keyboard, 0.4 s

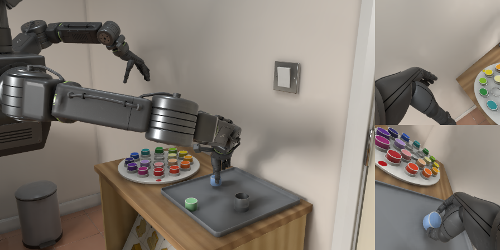R 86 441 964, 0 100 0, -1 0 100, 18, tips 13 18 104, 13 59 105, 6 37 59, -9 34 53, -18 34 47. L -200 177 1299, 0 100 0, -82 0 -58, 81, tips 13 10 103, 18 -89 104, 3 -90 105, -11 -90 102, -24 -88 86. Base. Camera 481, 0 27 96, 100 1 0

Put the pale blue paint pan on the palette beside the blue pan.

R> a57 r20 w48 q4 x15 middle 0 0 -2 ring 0 0 -2 little -1 0 -2
